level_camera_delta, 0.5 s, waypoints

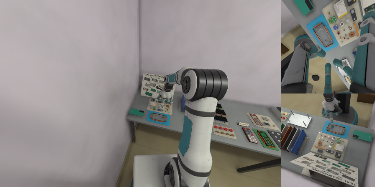R 220 654 579, 1 100 1, 99 0 -15, 30, tips 0 -24 133, 113 -37 129, 13 18 133, -13 18 133, -113 -37 129. Base. Camera 899, 0 69 73, 100 0 0

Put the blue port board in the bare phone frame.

R491559507500515500498t500502500i500500500m500500500r500500500l500500500
